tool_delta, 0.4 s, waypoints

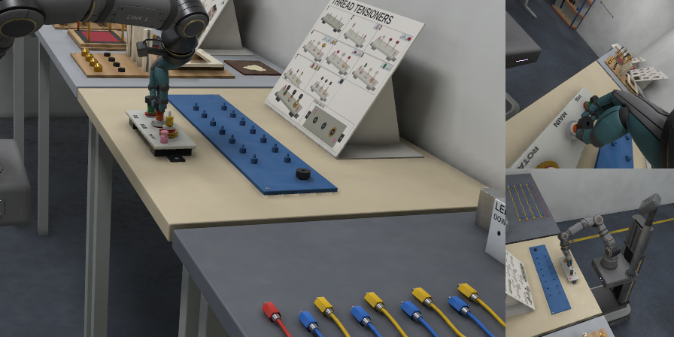R -146 399 1579, 0 100 -1, -34 1 94, 18, tips 13 24 104, 20 54 105, 5 55 105. Base. Camera 470, 3 31 95, 100 -8 0

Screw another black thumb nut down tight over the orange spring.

R499500497499500611485t502516495i499492497m500492497 B500500500
